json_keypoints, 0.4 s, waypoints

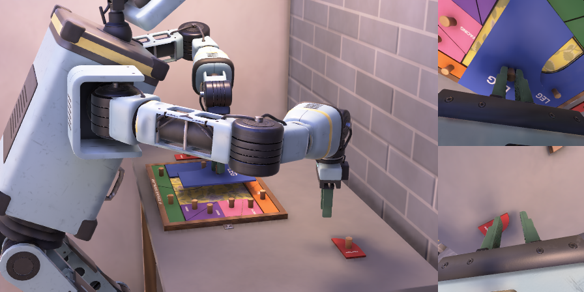R 529 -326 76, 0 1 -100, 37 93 1, 34. L 372 10 75, 1 1 -100, -36 93 0, 15. Base. Camera -120 -1531 696, 29 90 -33, 95 -31 0
{"right": {"points": [528.3, -326.7, 196.1, 518.7, -350.6, 75.9, 538.6, -300.9, 76.3]}, "left": {"points": [371.4, 9.4, 194.9, 365.9, 26.3, 75.0, 378.2, -5.9, 74.8]}, "base": [0.0, 0.0, 0.000]}

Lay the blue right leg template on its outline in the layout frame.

{"right": {"points": [549.7, -389.3, 186.1, 538.9, -413.7, 66.1, 561.3, -365.1, 66.1]}, "left": {"points": [359.8, -9.2, 166.9, 355.8, 0.4, 46.9, 363.3, -18.1, 46.9]}, "base": [-0.2, -0.1, 0.000]}
